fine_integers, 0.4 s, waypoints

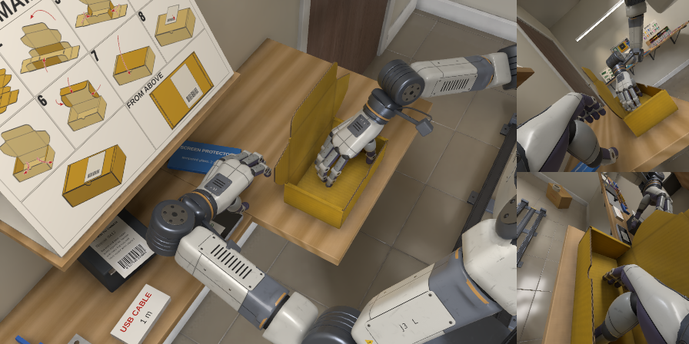R 410 -44 835, 2 2 -100, 44 90 3, 96, tips 16 -10 123, 21 103 125, 4 103 125, -13 104 121, -27 101 104. L 521 163 930, -7 -59 -81, 8 80 -59, 60, tips 15 -9 124, 21 -84 125, 4 -84 125, -12 -84 122, -27 -87 109. Base. Camera 176 699 1809, 32 -52 -79, -85 -53 0
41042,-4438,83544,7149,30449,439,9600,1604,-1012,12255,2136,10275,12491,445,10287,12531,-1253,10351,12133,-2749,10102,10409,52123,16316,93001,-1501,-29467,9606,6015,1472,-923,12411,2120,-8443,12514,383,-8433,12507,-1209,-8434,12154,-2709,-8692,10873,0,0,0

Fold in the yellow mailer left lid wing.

40799,-4678,82471,7071,30585,303,8338,1822,-541,12347,2139,10279,12489,339,9701,12636,-1257,10354,12129,-2786,10212,10293,46791,14374,92782,1708,-30166,9729,6061,1480,-935,12413,2124,-8425,12514,423,-8492,12491,-1205,-8437,12150,-2712,-8695,10871,10,3,0
